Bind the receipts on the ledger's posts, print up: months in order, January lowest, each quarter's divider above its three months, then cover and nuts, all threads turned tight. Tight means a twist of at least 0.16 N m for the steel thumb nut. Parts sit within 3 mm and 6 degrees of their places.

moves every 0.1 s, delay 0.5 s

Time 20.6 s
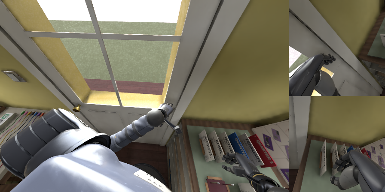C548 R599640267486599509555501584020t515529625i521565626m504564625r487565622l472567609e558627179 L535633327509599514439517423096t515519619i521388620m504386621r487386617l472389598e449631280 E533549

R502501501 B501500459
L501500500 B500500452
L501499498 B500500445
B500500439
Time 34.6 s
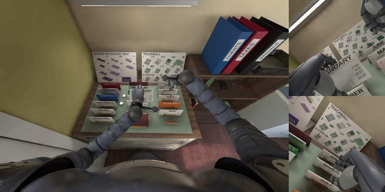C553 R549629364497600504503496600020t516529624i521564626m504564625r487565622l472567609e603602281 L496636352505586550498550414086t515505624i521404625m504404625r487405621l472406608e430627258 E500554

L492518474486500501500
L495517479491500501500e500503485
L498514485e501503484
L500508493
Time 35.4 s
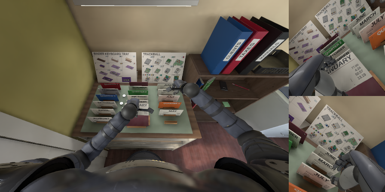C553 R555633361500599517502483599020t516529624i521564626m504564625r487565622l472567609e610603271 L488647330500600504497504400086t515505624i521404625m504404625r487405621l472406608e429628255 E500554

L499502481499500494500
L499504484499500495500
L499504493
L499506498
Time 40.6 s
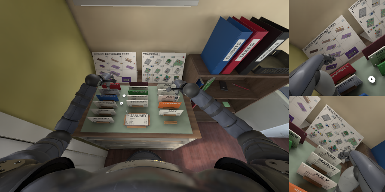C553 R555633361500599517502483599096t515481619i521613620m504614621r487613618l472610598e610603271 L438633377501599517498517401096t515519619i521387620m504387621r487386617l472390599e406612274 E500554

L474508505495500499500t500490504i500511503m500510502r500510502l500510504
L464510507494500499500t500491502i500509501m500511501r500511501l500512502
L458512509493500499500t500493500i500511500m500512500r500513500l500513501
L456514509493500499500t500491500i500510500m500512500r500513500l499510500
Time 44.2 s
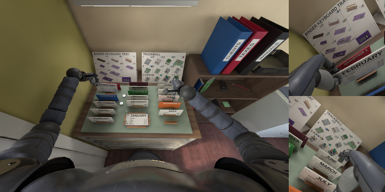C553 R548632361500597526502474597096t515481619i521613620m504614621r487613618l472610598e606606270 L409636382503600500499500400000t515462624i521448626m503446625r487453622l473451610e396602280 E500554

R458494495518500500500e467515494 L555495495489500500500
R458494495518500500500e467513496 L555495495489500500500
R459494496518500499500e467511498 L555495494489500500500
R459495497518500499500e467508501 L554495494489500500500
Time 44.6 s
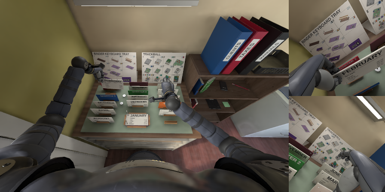C553 R530628360501586550502450586096t515481619i521613620m504614621r487613618l472610598e594616267 L426625380503599488498488401000t515462624i521448626m503446625r487453622l473451610e402599289 E500554

R459496499517500500500e467504505 L551496495490500500500
R464500508515500500500e469500512 L538497497493500500500e524489514
R471505517512499500500 L524498498496500500500e510489510
R483508519507499500500 L510499499498500499500e503493506
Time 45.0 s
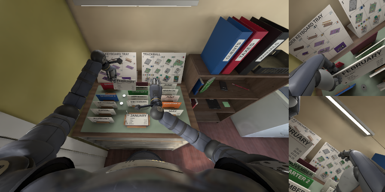C553 R512626359501570572502428570096t515481619i521613620m504614621r487613618l472610598e579623265 L451623377503596471498471404000t515462624i521448626m503446625r487453622l473451610e416597300 E500554

R494507516 L502500500499500499500
R500504509 L500500499
R501501502500500500500
hold
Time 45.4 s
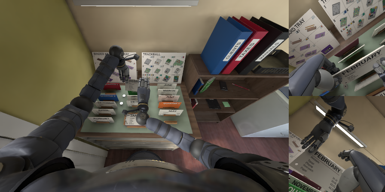C553 R494624360502550587501413550096t515481619i521613620m504614621r488613618l472610598e564625267 L472621374502591458498458409000t515462624i521448626m503446625r487453622l473451610e430593308 E500554

R501500500
hold
hold
hold
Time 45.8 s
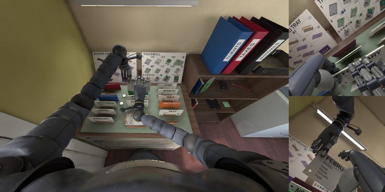C553 R490626367501544590501410544096t515481619i521613620m504614621r488613618l472610598e560623272 L475621374503590456498456410000t515462624i521448626m503446625r487453622l473451610e431591309 E500554

Lt502487496i499512495m501503499
hold
hold
R501501503499501502500t500507504i500491504m500492504r500492504l500489507
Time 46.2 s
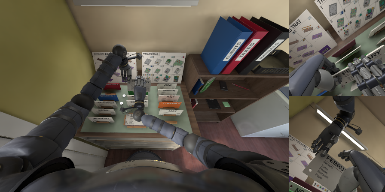C553 R490626367501544590501410544096t515481619i521613620m504614621r488613618l472610598e560623272 L475621374503590456498456410000t515462624i521448626m503446625r487453622l473451610e431591309 E500554

R501503506498501504500t500511505i500487505m500488504r500488504l500486508
R501502506499501503500t500511504i500488504m500489503r500488503
R501501504499501502500t500510502i500492501m500490501r500489501l500493503
Ri500494500r500495500l500499501
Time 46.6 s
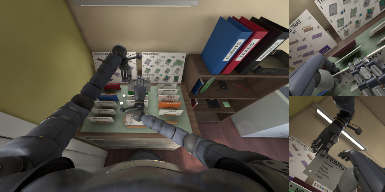C553 R490626367501544590501410544096t515481619i521613620m504614621r488613618l472610598e560623272 L475621374503590456498456410000t515462624i521448626m504446625r487453622l473451610e431591309 E500554

R500500501500500501500i500495500m500494500r500496500l500498501
Rt500490497i500499500m500495500r500496500
Rt500493498i500498500m499500500r500494500l501497501
Rt500496499i500495500m500497500r500497500l501500500
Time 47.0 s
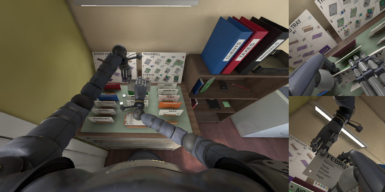C553 R490627369501545589505411545094t515491624i521600625m504602625r488601622l472597606e558623273 L475621374503590456498456410000t515462624i521448626m504446625r487453622l473451610e431591309 E500554

Rt500506503i500495501l500501500
Rm500497500r500501500
Ri500494500m500496500r500491500l500491502
hold
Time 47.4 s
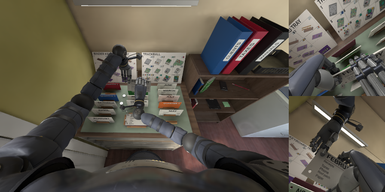C553 R490627369501546589506411546090t515490623i521596625m504594625r488595622l472594607e558623273 L475621374503590456498456410000t515462624i521448626m504446625r487453622l473451610e431591309 E500554

R500500499r500501500l500494501
Rr500501500l500499500
Rt498505501r500500499 Lt504487496i499510496
Rr500500499
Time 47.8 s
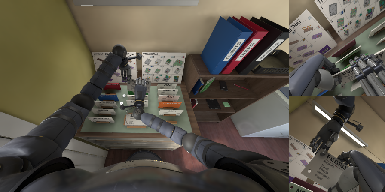C553 R490627369501546589506411546088t514490624i521593626m504592625r488593622l472595607e558623273 L475621374503590456498456410000t515462624i521448626m504446625r487453622l473451610e431591309 E500554

Rr500499500l501498501
Rt500503501i500498500l500499500
R500499499t501500500i500499500r500500501l500499500
R499499498t500499499i500501500m500502500r500502500l500501500
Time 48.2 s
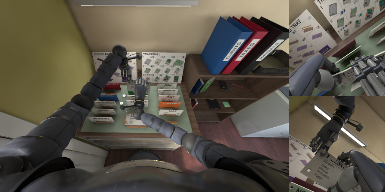C553 R490627369501546589506411546085t516489624i521590625m504589625r488589622l472589608e558623273 L475621374503590456498456410000t515462624i521449626m504446625r487453622l473451610e431591309 E500554

R500499498t500498499i500503500m500503500r500503500l500503500
R500499498t500497498i500504500m500505500r500504500l500503500
Rt500492496i500511500m500512500r500512500l500508497
Rt499488493i500520495m500521496r500518497l500517491
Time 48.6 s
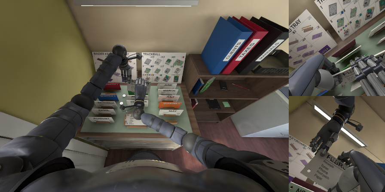C553 R490627369501546589506411546086t516488623i520591625m504589625r488588621l472589608e558623273 L475621374503590456498456410000t515462624i521448626m504446625r487453622l473451610e431591309 E500554

Rt497490495r500518496
Rt499497498i500509496r500512496l500509494
R500500500500502499500t500509505i500490504m500490503r500490502l500490506
R500501501501504498500m500489504r500490503
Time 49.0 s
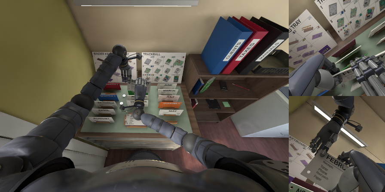C553 R490627368500546589506411546093t516486622i520595625m504594625r487592622l472593608e558623272 L475621374503590456498456410000t516462624i521448626m504446625r487453622l473451610e431591309 E500554

R499501501502505497500t501505503i500489504m500490503l500490505
R499500501502504497500t500504502i501492501m500493501r500493501
R499500501501503498500t500511503i501494500
Rt500513503i500495500m500495500r500494500
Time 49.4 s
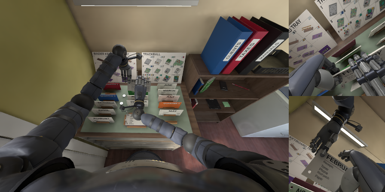C553 R490627368501546589506411546096t514476617i521613620m504613621r487612618l472607600e558623272 L475621374503590456498456410000t516462624i521448626m504446625r487453622l473451610e431591309 E500554

Rt500511502i500496500m500495500r500496500
Rt500503501i500498501m499500500r500495500l499500500
Rt500503501i500497501m500501500r500499500
Rr500499500
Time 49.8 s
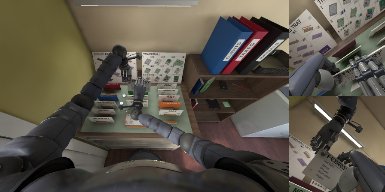C553 R491627369508544590506410543096t515485622i521597625m504599625r487598621l473592608e555623273 L475621374503590456498456410000t516462624i521448626m504446625r487453622l473451610e431591309 E500554

Ri500498500
Lt501493498i500506498m500501500
Lt501500500i500501500m500501500e497497501
Lt500502500i500499500m500499500r500498500l500498500
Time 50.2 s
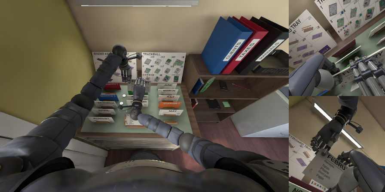C553 R490627369509543590506410543088t515493624i521595626m504596625r487594621l473591609e554623273 L475621374503590456498456410000t516462624i521448626m504446625r487453622l473451610e431591309 E500554

Lt500503500i500496500m500497500r500497500l500497500
L500500500t500503500m500495500r500495500l500495500
Lt500507500i500489500m500492500r500488500l500488500
Lt500506500m500493500l500488500
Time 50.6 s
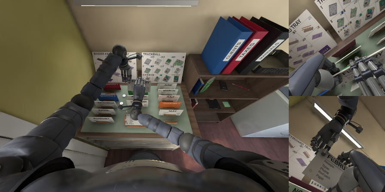C553 R490627369509543590506410543088t515493624i521595625m504596625r487595621l473590609e554623273 L475621374503590456498456410000t516462624i521448626m504446625r487453622l473451610e431591309 E500554

Li500493499m500495500r500488500l500493500
Ll500494500
hold
hold
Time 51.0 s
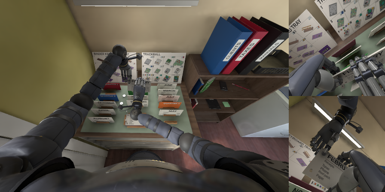C553 R490627369509543590506410543088t515493624i521595625m504596625r487595621l473590609e554623273 L475621374503590456498456410008t516466625i521444626m504442625r487449622l473447610e430591309 E500554

Lt499500500
hold
L500499500e496496502
L500496502e496493504
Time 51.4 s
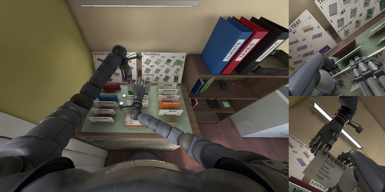C553 R490627369509543590506410543088t515493624i521595625m504596625r487595621l473591609e554623273 L475621374503590456498456410020t516471625i521436625m504436625r487436622l473435610e430590309 E500554

L499490505
R500501498499500500500 L495486507502500500500
R500502495496500500500 L487484509507500500500
R499503489491500500500 L477493507511500500500
R497505483486499500500 L469507502514500501500
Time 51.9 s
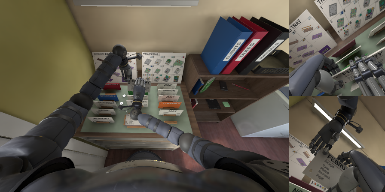C553 R490627369509543590506410543088t515493624i521595625m504596625r487595621l473591609e554623273 L475621374503590456498456410021t515471625i521435625m504436625r487435622l473433610e430590309 E500554

R496507480483499500500 L466517497516500501500
R497507479482499500500 L465520495517500500500
R497507479481498500500 L466520495517500501500e467524463
R497507480481498500500 L466520496517500501500
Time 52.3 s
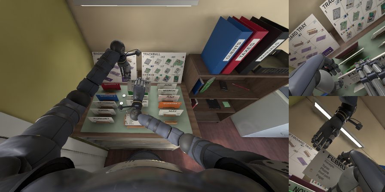C553 R490628368509546588506411546088t515493624i521595625m504596625r487595621l473591609e554624272 L472615377503592460498460408021t515471625i521435625m504436625r487435622l473433610e427587310 E500554

R498507480481499500500e494501493 L467520497517500501500
R497508480481499500500e495500498 L468519496516500501500
R497508481481499500500e498498506 L474516497513500500500
R497508481481499500500e499497509 L482512498509500500500
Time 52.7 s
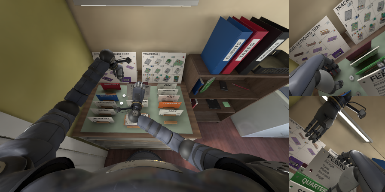C553 R489631360508566575505425566088t515493624i521595625m504596625r487595621l473591609e553626265 L458621378502598483498483402021t515471625i521435625m504436625r487435622l473433610e413595300 E500554

R498509481481498499500e500496512 L491506499505500500500
R498509480481498499500e499496512 L497503500
R498512478482499500500e501496512
R497516475483499500500e501499504
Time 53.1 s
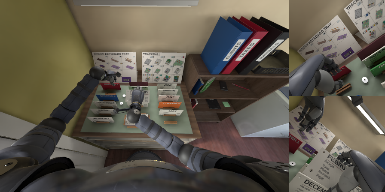C553 R488636350506585553504447585088t515493624i521595625m504596625r487595621l473591609e551627261 L443630377500600508498508400021t515471625i521435625m504436625r487435622l473433610e400602283 E500554

R498518476487499500500e500502494
R499517480493500500500
R500512488
hold
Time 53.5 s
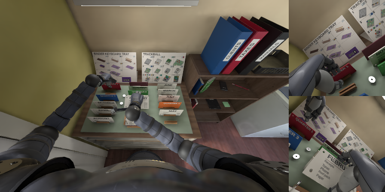C553 R486640340506596526501473596088t515493624i521595625m504596625r487595621l473591609e551626266 L438633377501598517498517402021t515471625i521435625m504436625r487435622l473433610e396604276 E500554

hold
hold
hold
hold
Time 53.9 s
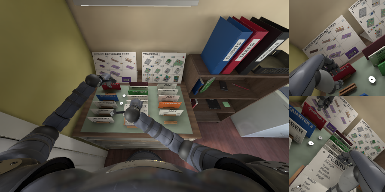C553 R485648329505600508500492600088t515493624i521595625m504596625r487595621l473591609e551626265 L438633377501599517498517401021t515471625i521435625m504436625r487435622l473433610e396604276 E500554

hold
hold
R501500491499500500500
R501501484497500500500
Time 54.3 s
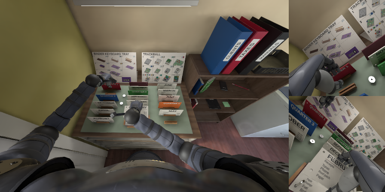C553 R485649328506600508500492600088t515493624i521595625m504596625r487595621l473591609e552627264 L438633377501599517498517401021t515471625i521435625m504436625r487435622l473433610e396604276 E500554

R501502486 L500499499
R500503493
R500505498
R500507500
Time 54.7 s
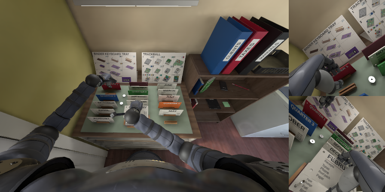C553 R485649328506600508500492600088t515493624i521595625m504596625r487595621l473591609e552627264 L438633377501599517498517401021t515471625i521435625m504436625r487435622l473433610e396604276 E500554

R500508500
R500508500
hold
hold
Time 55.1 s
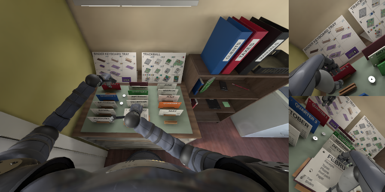C553 R486650323505600505500495600088t515493624i521595625m504596625r487595621l473591609e552627261 L438633377501599517498517401021t515471625i521435625m504436625r487435622l473433610e396604277 E500554

hold
R501502499 Lt500508500i500492500m500491500r500491500l500491500
R501504499 Lt500516500i500484500m500485500r500485500l500487500
R500510500 Lt500524500i500477500m500479500r500479500l500478499
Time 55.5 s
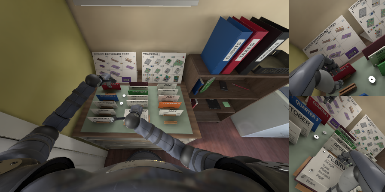C553 R486653323506600505500495600088t515493624i521595625m504596625r487595621l473591609e553628260 L438633377501599517498517401021t515471625i521435625m504436625r487435622l473433610e396604276 E500554

R500517500 Lt500526500i500476500m500476500r500475500l500478497
R500524500 Lt501524499i500477500m500476501r500475500l500480494
R500528500e505501498 Lt501524495i500476495m500478498r501480497l500481490
R500525500 Lt500517494i500484494m500482495r500483496
R501519500500500500500 Li500491495r500489496
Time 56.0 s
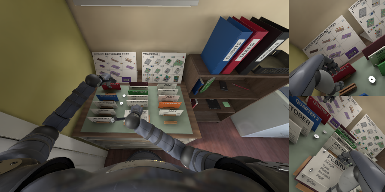C553 R486654323506600505500495600088t515493624i521595625m504596625r487595621l473591609e553628259 L438633377501599517498517401035t515478625i521428625m504428625r487427622l473426610e396604276 E500554

R500511499 Li500492496l499495497
hold
Lm500499500
hold
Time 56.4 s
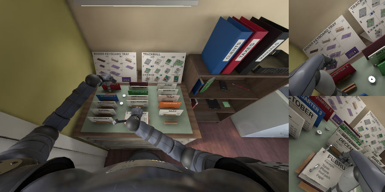C553 R486664323506600505500495600088t515493624i521595625m504596625r487595621l473591609e554628258 L438633377501599517498517401096t515509624i522395625m504398626r487397621l472399604e396604276 E500554

Rt500503501i500499500
Rt500501500r500499500l500501500
Rt500499500i500501500m500501500r500501500
R501494499t500498500i500502500m500503500r500502500l500502499
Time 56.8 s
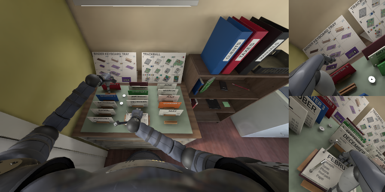C553 R486669323506600505500495600088t514493624i521595625m504596625r487595621l473591609e554628258 L438633377501599517498517401096t515519619i521389622m504387621r487386618l471389598e396604277 E500554

R501483499t500496499i500504500m500504500r500504500l500503499
R500467500t500496499i500504500m500505500r500505500l500504498
R500455501t501490495i500513496m500512497r500515497l499515492e495497510
R503449502t501490495i500513495m500513496r500515496l500513493e494496514
R508452505l500512493e495496515
